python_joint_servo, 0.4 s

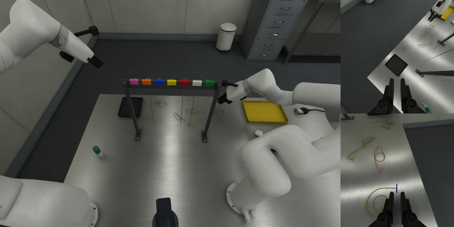R joints -82 58 67 118 -18 40 -84, 575 -391 64, 19 62 -76, 95 -30 -1, 13. L joints 12 -8 -11 109 28 62 -66, 566 231 378, 28 -44 -85, -85 -53 0, 13. Camera -85 -9 802, 62 -7 -78, -11 -99 0
right.servo_j([-1.428, 1.014, 1.175, 2.054, -0.316, 0.706, -1.461])
right.gripper.move(0.013)
left.servo_j([0.217, -0.136, -0.186, 1.910, 0.485, 1.089, -1.152])
left.gripper.move(0.013)

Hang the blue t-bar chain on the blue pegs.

right.servo_j([-1.307, 1.044, 1.105, 2.072, -0.344, 0.582, -1.414])
